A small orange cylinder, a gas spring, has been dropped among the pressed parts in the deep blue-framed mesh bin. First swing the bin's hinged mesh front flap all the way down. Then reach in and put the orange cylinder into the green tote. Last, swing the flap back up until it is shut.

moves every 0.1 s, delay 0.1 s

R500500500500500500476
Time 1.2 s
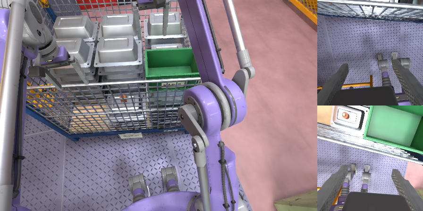C561 R500597375500600500597500523080e532570288 L432613332500600500597500524080e461552233

R508505499499506503500 L502503502
R521513498497516508500 L504507506501501500500
R531518497495523511500 L507511508502501501500
R534520497495526512500 L508513510503501501500
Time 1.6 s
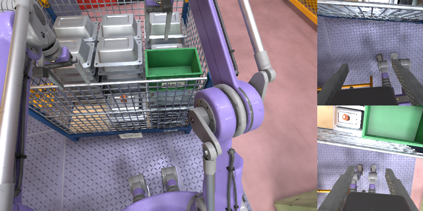C561 R506600375492600498599508507056e537566284 L433615334500600501597500523080e461552233

R533520497495527512500 L508513511503502500500
R533520497495526512500 L508514511503502500500
R534520498494526512500 L509516512503502500500
R535521499494527512500 L510516513503502501500
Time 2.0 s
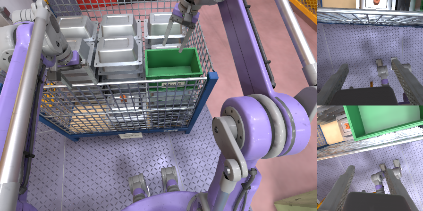C561 R522611374470595497588527462056e546558272 L437622339499600506598499520080e461552234

R535521499495527512500 L510517513503502501500
R535520499495527512500 L509517512503502500500
R535519499495526512500 L509516512503502500500
R536520500495526513500 L509515513503502501500
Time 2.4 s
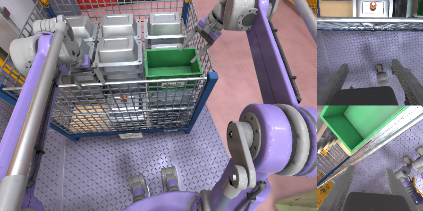C561 R536618373455589505563536431056e549556268 L440629344499600510598500517080e460553236

R536520500494527513500 L509515512503502501500
R536520500494527512500 L508514510503501500500
R536520500495526511500 L507513510502501500500
R535519500495525511500 L507512509502501500500
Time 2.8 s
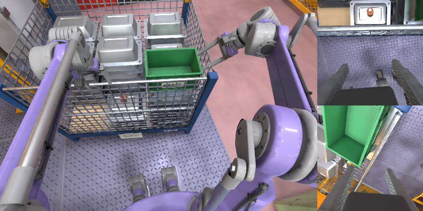C561 R554628373442579521518537409056e553555266 L445636349498599514599500515080e460554240

R533518501495523511500 L507511509502501500500
R531517501495522510500 L506510508502502501500
R522512500497516507500 L504507506
L502503502501500500500
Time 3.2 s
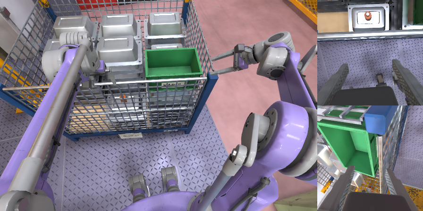C561 R566635373440572534485532406056e555556267 L447640352497599517599500513080e460554241

hold
hold
hold
R501504500 L500503500
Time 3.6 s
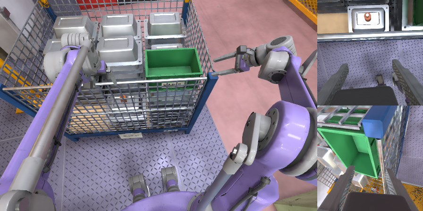C561 R567635373440572535483531407056e556556267 L447640353498598517599500513080e460554242

R500511500e500509501 L500511499e500509501
R500517500e500518500 L500518500e500518500
R500519500e499522499 L500519500e500522500
R500515500e499518499 L500514500e500518500
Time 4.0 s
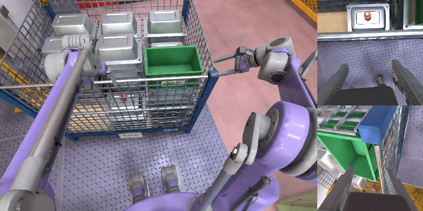C561 R567636373440572535483532407056e556556267 L447641352498598517599500513080e460554241

R500508501e499510499 L500508501e500510500
hold
hold
hold
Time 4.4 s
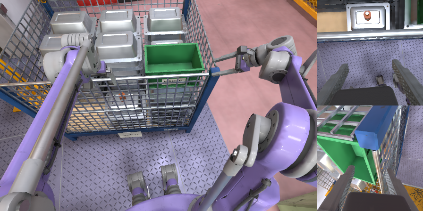C561 R567636373440572535483532407056e556556266 L447641352498598517599500513080e460554241

hold
R495514502500500500484
R490528504
R487532506499501500500
R485530508499501500475
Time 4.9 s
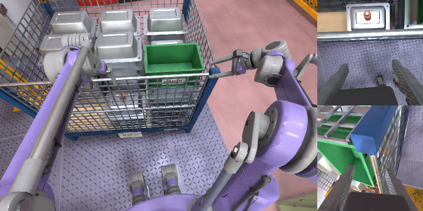C561 R565642374440572535483532407053e556557269 L447641352498598517599500513080e460554241

R485525508
R488519507
R494510504
hold
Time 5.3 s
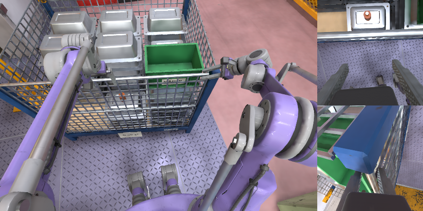C561 R558653377440572535482531407028e557560274 L447641352498598517599500513080e460554241

hold
R501501484503497501500
R504504467506494502500
R511513456507492503500
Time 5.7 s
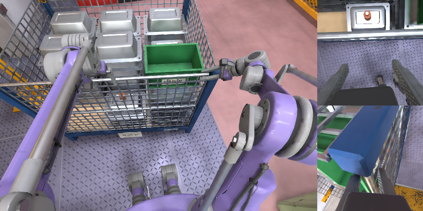C561 R559653373438570536485534407030e557558271 L447641352498598517599500513080e460554241

R515524453508491503517
R511534458508491503500
R505539461506490503540
R502542464503490504538
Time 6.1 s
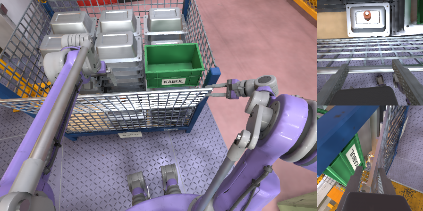C561 R563665354430562536494545411040e563561275 L447641352498598517599500513080e460554241

R502545466500490504533
R501549471500488504500 L500500500
R499551478502487504500
R497553484504487503500
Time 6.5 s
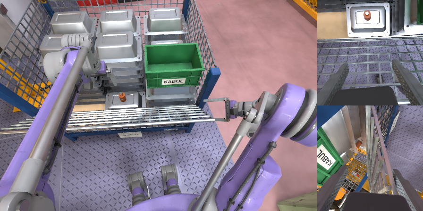C561 R563685340422557525506547412080e577575290 L447640352498598517599500513080e460554241

R495555489506486503500
R493555498509483502500
R493554505511481500500
R491549503513480500500
